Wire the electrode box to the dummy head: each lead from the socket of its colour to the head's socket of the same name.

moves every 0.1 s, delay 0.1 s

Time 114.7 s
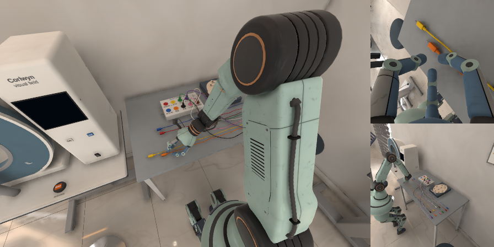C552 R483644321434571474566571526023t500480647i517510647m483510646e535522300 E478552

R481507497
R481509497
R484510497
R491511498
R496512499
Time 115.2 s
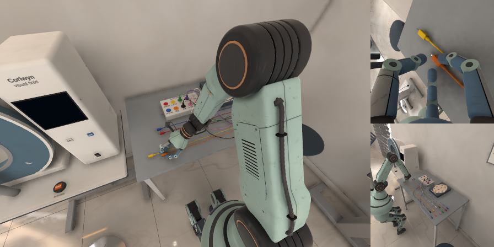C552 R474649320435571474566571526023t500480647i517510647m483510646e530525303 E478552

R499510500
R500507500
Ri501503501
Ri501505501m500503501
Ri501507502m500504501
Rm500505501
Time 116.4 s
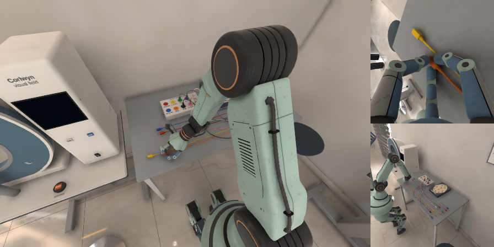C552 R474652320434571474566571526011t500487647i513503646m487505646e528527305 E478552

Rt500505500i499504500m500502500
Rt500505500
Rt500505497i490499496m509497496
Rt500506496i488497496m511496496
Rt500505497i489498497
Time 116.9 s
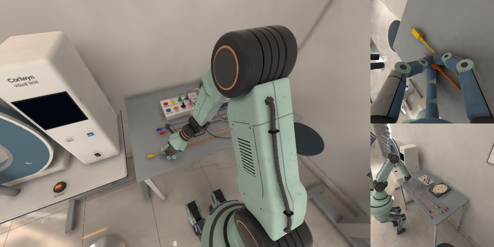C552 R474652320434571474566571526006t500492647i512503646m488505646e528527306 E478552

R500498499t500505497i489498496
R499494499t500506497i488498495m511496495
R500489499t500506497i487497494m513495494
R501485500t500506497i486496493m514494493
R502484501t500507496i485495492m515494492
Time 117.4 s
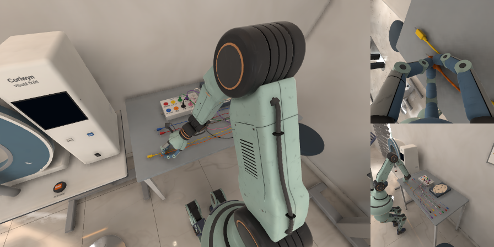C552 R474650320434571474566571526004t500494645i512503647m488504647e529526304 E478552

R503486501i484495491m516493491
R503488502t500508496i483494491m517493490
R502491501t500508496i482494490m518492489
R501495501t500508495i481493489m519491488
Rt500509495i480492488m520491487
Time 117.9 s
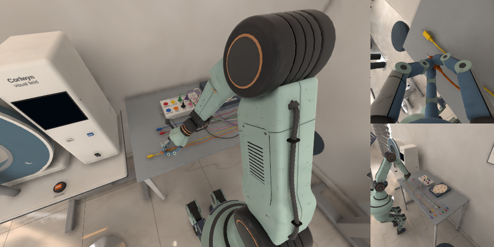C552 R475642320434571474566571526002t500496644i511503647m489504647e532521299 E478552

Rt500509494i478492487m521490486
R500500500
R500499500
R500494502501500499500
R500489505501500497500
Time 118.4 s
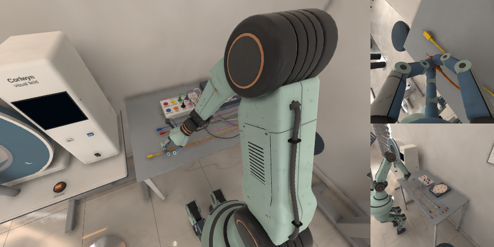C552 R475642320435571474566570526002t500496644i511502646m489504647e532521298 E478552

R500486509502500494500
R500485514504500491500
R499485520505500487500
R499486525506500485500
R500487528507500484500
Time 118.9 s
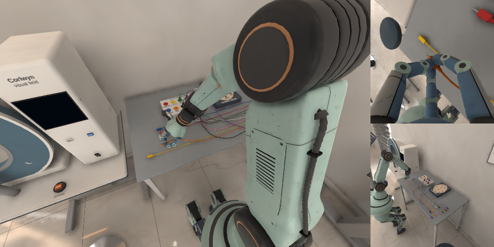C552 R476635328448583479577556531002t500496644i511502646m489504647e533517291 E478552

R500488530507501483500
R500489531507501483500i478492486m521491486
R500491531507500483500
R500493531507500483500
R500494531507501483500
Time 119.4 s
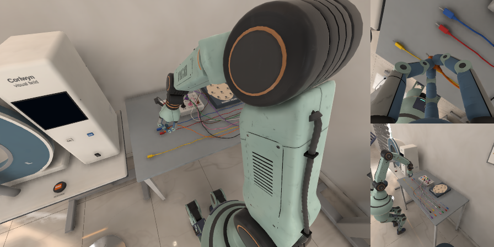C552 R477629345476597491590526536002t500496644i511502646m489504647e530517291 E478552

R500495531507501483500
R501496532507500482500
R501497532507500482500
R501498531507500483500t500508496i477493487m522492487
R501499531507500483500
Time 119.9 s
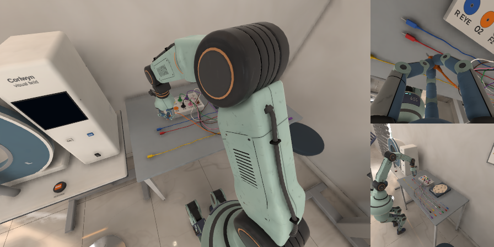C552 R478627363508600503593491537002t500496644i511502646m489504647e521524298 E478552

R501500531507500482500
R501502531507500482500
R502503531507500483500
R502504529507500484500
R502506527507500485500
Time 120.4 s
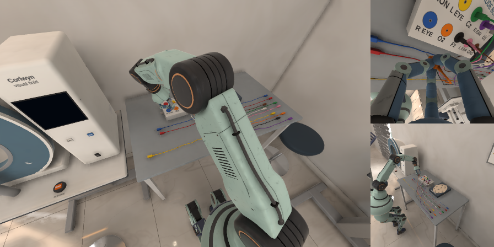C552 R479627380539591516584458533002t500496644i511503647m489504647e509539307 E478552

R502508523506500486500
R502509520505499488500
R503510517504499490500
R503511513503500493500
R503511509502500496500
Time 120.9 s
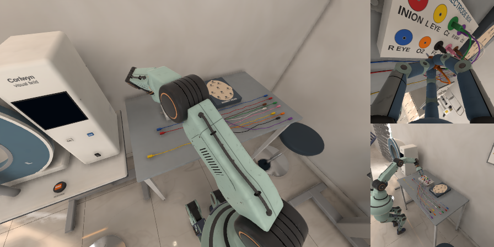C552 R481631392558578524573437528002t500496644i511503647m489504647e500555314 E478552

R503510505
hold
R501502500
Ri476493485m522492486
hold
hold
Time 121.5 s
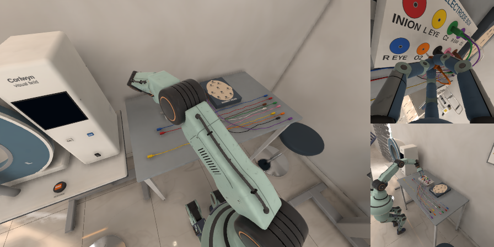C552 R482634394560576525571435528002t500496644i511503647m489504647e499559316 E478552

R499503501500500496500
R499507501499500494500
R499508501499500495500
R500506500
R500506499
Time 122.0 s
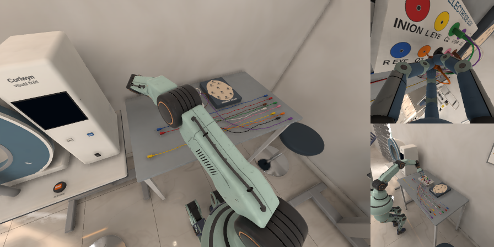C552 R482637394565573524567431528002t500496644i511503647m489504647e497564317 E478552

R500506499
R500506500
R500506500
R500506500
R500507500
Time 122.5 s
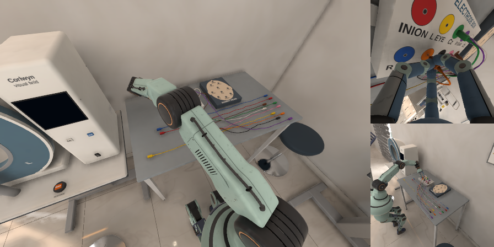C552 R482640394565572524567431528001t500497644i511503647m489505647e496566318 E478552

R500507501
R501508500t500505496
R501508500t500505497
Rt500504498
hold
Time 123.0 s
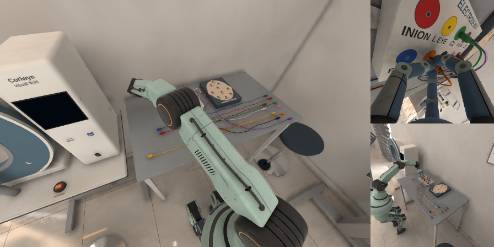C552 R482641394565572525567431528001t500498643i511504646m489506647e496567318 E478552

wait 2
Rt500503498
R501505501t500502499i487496494m512494494
R501502501t500501500i499500500m501500500
R501498500t500498500i502501500m498501500
R501495500t500496500i503502500m497502500
R501492501t500490501i504503499m496502499
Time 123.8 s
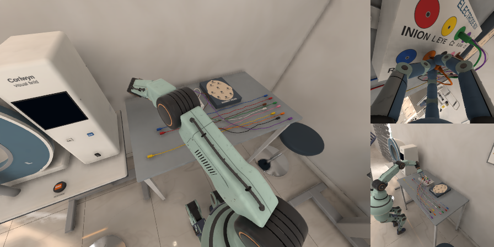C552 R482640394565572524567431528004t500498644i512505647m487507648e496566318 E478552

R500490501t500489502i504504499m497502499
R500492500t500491502i501502500m500501499
Rt500495502m501500500
hold
Ri499500500m501499500
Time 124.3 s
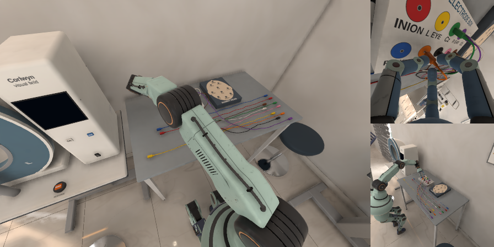C552 R482637394565573524567431528018t500485646i515508647m485509647e497565317 E478552

Rt500499500
Rt500504500i496498500m504497500
hold
Rt500504500i496498500m505498500
Rt500504500i495497500m505498500
Rt500504500m505497500
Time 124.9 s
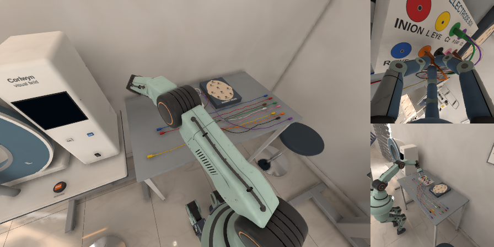C552 R482637394565572524567431528009t500488646i511506647m489506647e497565317 E478552

Rt500504500i495497500m505497500
Rt500504500i499500499m500500499
Rt500504500m500500499
R500502500t500503498i493496496m507496496
R500503500t500503497i491495495m510494495
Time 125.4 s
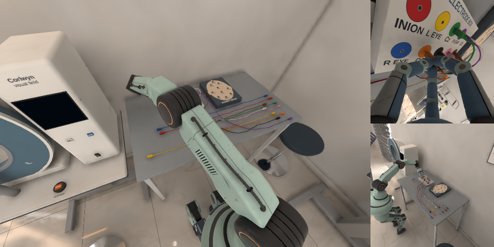C552 R482637394565572524567431528002t500494647i509505647m491506647e497565317 E478552

R500505500
R500507500
R500508501
R500509501t500501500
R500511501
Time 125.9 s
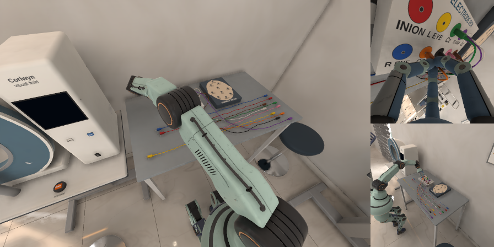C552 R482638394565572524567431528000t500496644i508506647m492506647e496566318 E478552

R501510501m509493495
R501510500
R501512501
R501513501
hold
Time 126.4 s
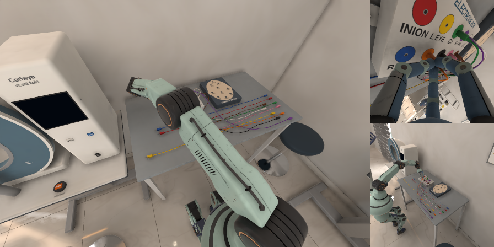C552 R481639394565572525566430527002t500497644i508508647m492508648e496567318 E478552

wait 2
R502507502
R502502502
R502498502
R501495501t500498501i495494498m507494497
Rt500501499i492494496m510493495
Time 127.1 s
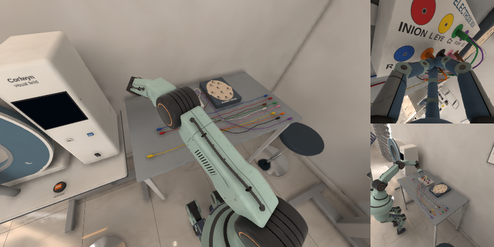C552 R482639394565572524566431528001t500496644i508507647m492507647e496566318 E478552

R500498501m509495495
Rt500504498i492495495m509495494
Rt500505498i491495495m510495494
Rm511495494
Rt500501499i496497497m506497496
Rt500492500i504502499m497503498
Rt500487501i510506500m491506499
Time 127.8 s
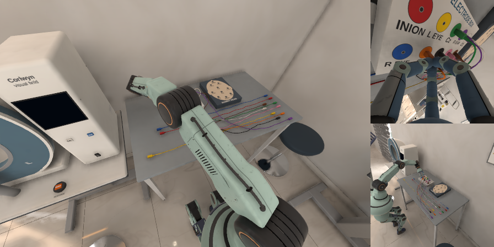C552 R482638394565572524567431528000t500493645i507504646m493503647e497565317 E478552

Rt500488502i510506501m490506501
Rt500493501m492505501
hold
hold
hold
R500499500
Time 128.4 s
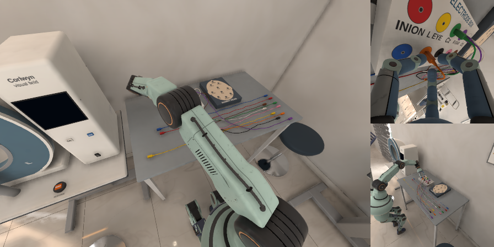C552 R482638394565572524567431528023t500480646i517510647m483510646e497565317 E478552

R500496500
R498494499
R496493498
R493491494500500501500
R490489489499500502500
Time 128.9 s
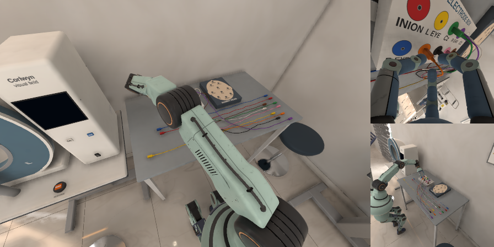C552 R481635393564573524567431528024t500480646i517510647m483510646e496564317 E478552

R489489484497500506500
R490491480496500511500
R492493475495500515500
R494495472494500517500
R494496471493501517500
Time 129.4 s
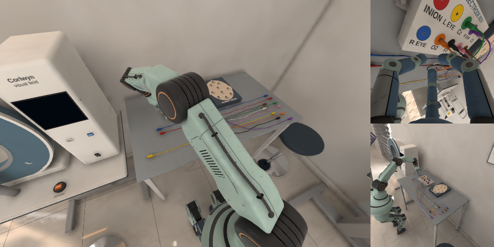C552 R475630383550584519578446532024t500480646i517510647m483510646e499552312 E478552

R495497471493501518500
R496499471493500518500
R497500471493500518500
R497500471493501518500
R498501470492501518500
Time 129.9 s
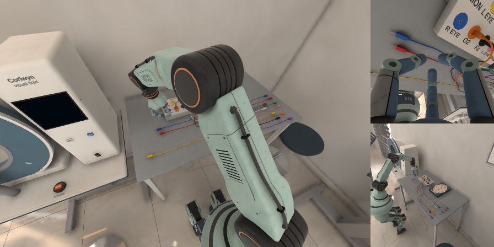C552 R472630366520598508591478537024t500480646i517510647m483510646e511534303 E478552

R498502470492500518500
R498503471493500517500
R499504471493500517500
R499505470493500518500
R499506470493500518500
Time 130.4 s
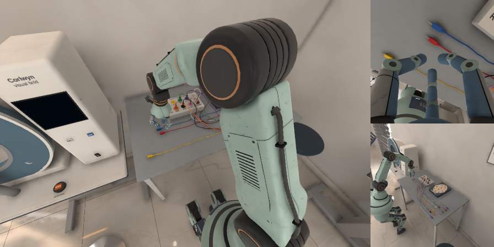C552 R470632349487599494592514537024t500480646i517510647m483510646e522523296 E478552

R499507470493500517500
R499508471493500518500
R499509471493500518500
R499509472493500517500
R499510474493500515500
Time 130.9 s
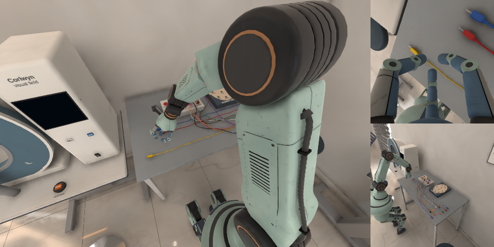C552 R469636333456588483582547533024t500480646i517510647m483510646e528518292 E478552

R499511478494500514500
R499510481495500513500
R498509484496500511500
R498510487497500508500
R498511491498500505500
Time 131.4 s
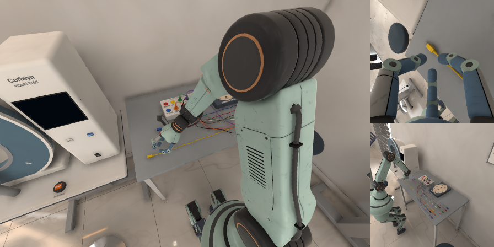C552 R467640322437574475568568527024t500480646i517510647m483510646e529520296 E478552

R498510494499500503500
R499507496
hold
hold
hold
R495501500
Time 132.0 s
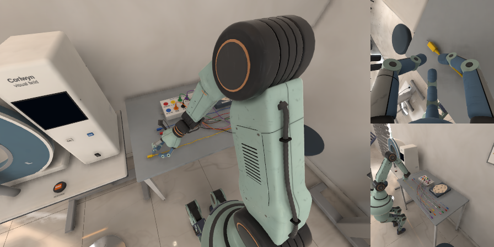C552 R467644319434571474566571526024t500480646i517510647m483510646e528523299 E478552

R490503498500501500500
R485506497500502500500
R482507496500503500500
R483508496500503500500
R485510496500503500500
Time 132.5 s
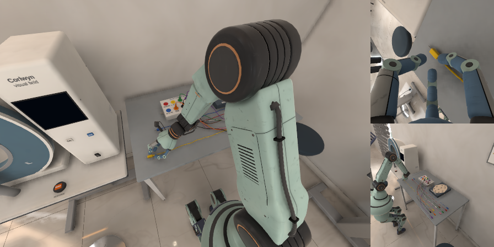C552 R461646318434571476567571524024t500480646i517510647m483510646e525524300 E478552

R491512498
R497512499
R499509500
R500506500
R500504500m500501501
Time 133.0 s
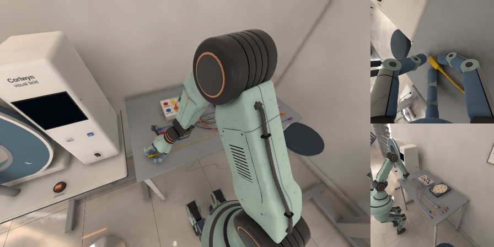C552 R456651317433571478567571522023t500480646i517509646m483509646e520528302 E478552

hold
Ri501504501m500504502
Ri501505501
Rt500505500i496501501m504502501
Rm504501501
Rt500505500i496500501m504500501
Rt500505500i495500500m504500500
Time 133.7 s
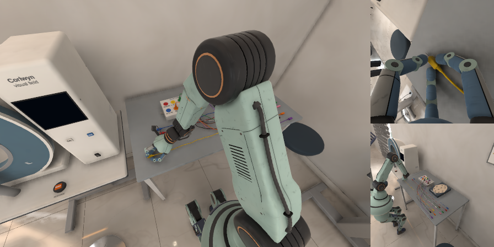C552 R457652317433571478567571522016t500484646i515506646m486506646e520528303 E478552

Rt500505500i495500500m505500500
Rt500505500i500502500m500503500
Rt500505500m500503500
Rt500503500
Rt500504498i491497497m509498497
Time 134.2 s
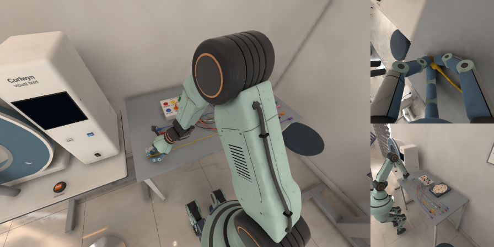C552 R456652317433571478567571522008t500491647i513505646m487505646e520528303 E478552

Rt500509494i484493492m516493492
R500501500t500513491i479490487m521490488
R500497500i480491488
R500493500t500511493m519492488
R501488500t500509495
R501485500t500508496i479492488m520492488
R502485501
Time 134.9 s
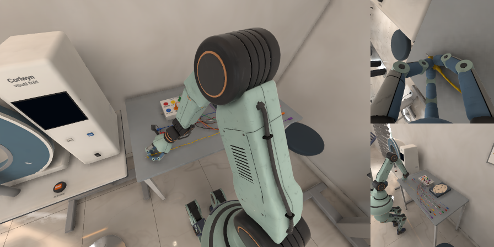C552 R457649317433571478567571522003t500495644i511503646m489503646e521527301 E478552

R503485501
R503488501
R502491501
R501495501i479493487m521493488
hold
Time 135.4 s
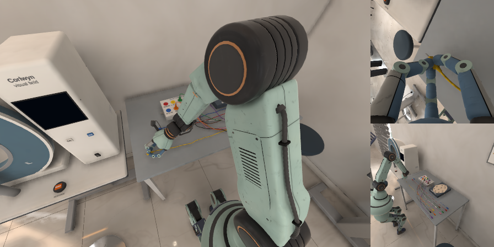C552 R458642318433571478567571522003t500495644i511503646m489503646e525522297 E478552

R500500500
hold
R500499500t500507496i478493486m521493487
R500494502501500499500
R501489506501500497500
R502486511503499494500i478494487m522494486
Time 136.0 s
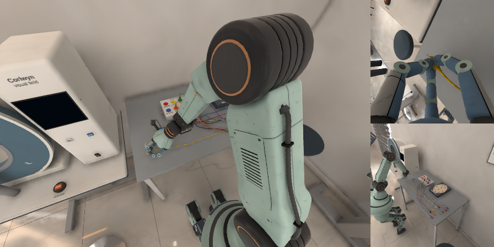C552 R458641318433571478568570523003t500495644i511504646m489504646e525521296 E478552

R502486518505498492500
R503486524506497489500t500506497i478495487m521494487
R504486530507497486500
R505487534508498485500m521495487
R505489536508498485500m522495487
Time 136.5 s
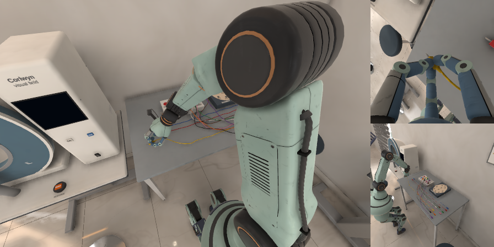C552 R460634329448584483578555532003t500495644i511504646m489504646e527518291 E478552

R505490537508497484500
R506491538509497483500
R506493539509497483500
R506494539509497483500t500505497i477495486
R507495539509497483500
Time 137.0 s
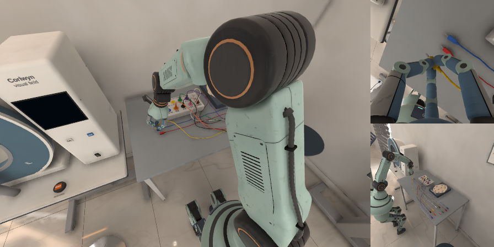C552 R464629350476597495587524542003t500495644i511504646m489504646e523522295 E478552

R507496539509497482500t500505498
R507497539509497482500
R506498538509497483500t500504498
R507500538509496483500m523495487
R507501538509496483500
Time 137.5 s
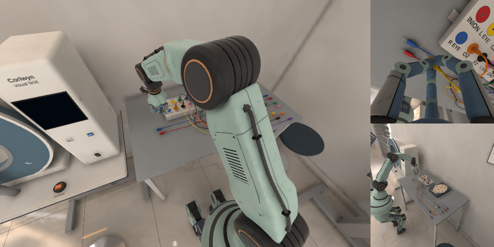C552 R468627372507599511587489548003t500495644i511505646m489504646e514531303 E478552

R507502538509497483500
R507504538509497483500m523495486
R507506536509496483500
R507507533508496484500t500503498
R507509529507497486500
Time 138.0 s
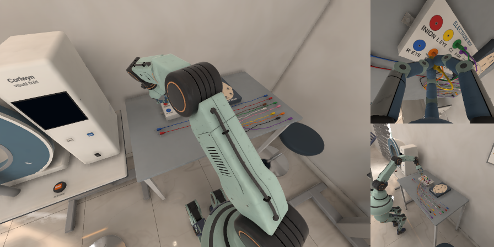C552 R473627393535589528575455548003t500495644i511505646m489504646e505547312 E478552

R507510526506498487500t500503499
R506511521505498490500i476495486
R505512517504498493500i476495485
R504512511503498496500
R503511506501499498500
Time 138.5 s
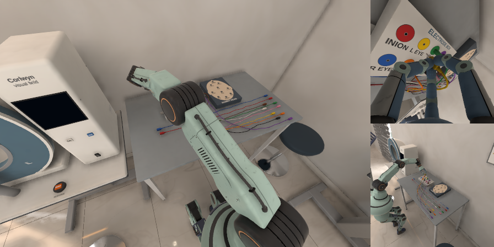C552 R476632407551577538562436545003t500495645i511505646m489504646e499563318 E478552

Rt500502499m524495486
R500502501
hold
hold
hold
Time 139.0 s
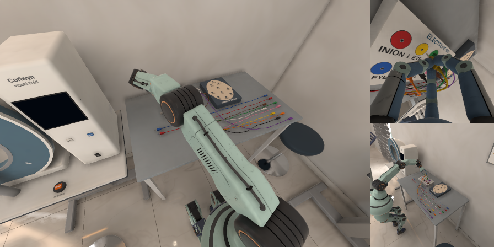C552 R477635408552576539561435545003t500495645i511505646m489504646e498566319 E478552

R500503499
R499506498499500501500m524495485
R499507499
R500506500
R500506500
R500506500i475495485
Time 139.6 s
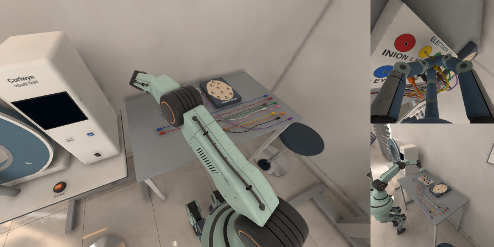C552 R477637408551577538561436546003t500495645i511505646m489504646e498566319 E478552

R500506500
R500506500
R500506500
R500507500
R500507500
